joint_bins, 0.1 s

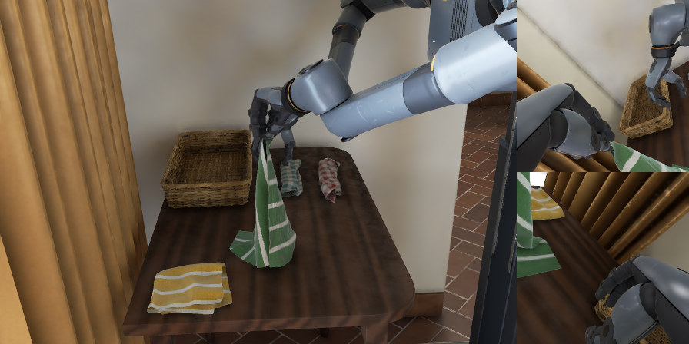R joints 42 74 -88 122 7 -45 86, 479 -179 134, 1 0 -100, 98 22 1, 37, tips 16 20 124, 26 73 125, 6 73 125, -15 74 121. L joints 53 83 -82 125 1 0 64, 500 77 306, 29 -34 -90, -39 81 -43, 0, tips 14 -45 124, 24 -51 125, 6 -50 126, -13 -47 121. Torso joints 763. Base. Camera 538 1063 648, -1 -92 -40, -100 3 -4

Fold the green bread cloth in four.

129 127 126 128 128 132 122 99 128 128 128 128 128 128 128 128 128 128 128 128 126 122 129 122 128 128 126 0 128 128 128 128 128 128 128 128 128 128 128 128 128 128 128 128
